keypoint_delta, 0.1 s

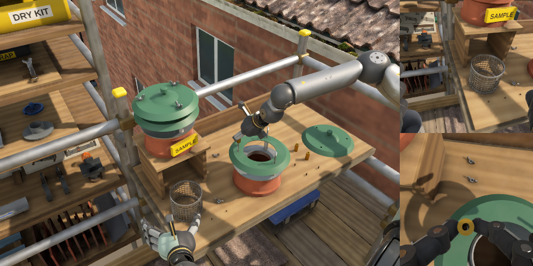R 127 784 941, -36 80 48, 74 -7 67, 11, tips 0 -16 145, 23 78 145, 0 13 146, -23 78 145. L -105 748 520, -23 40 89, 97 0 25, 126, tips 0 76 145, 23 -74 147, 0 -74 147, -23 -74 147. Base. Camera 1052, -2 63 77, 100 4 0

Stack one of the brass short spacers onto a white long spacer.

R500501501509499507493500493t500510496i500501500m500485493r500500500 L500500500 B500500500
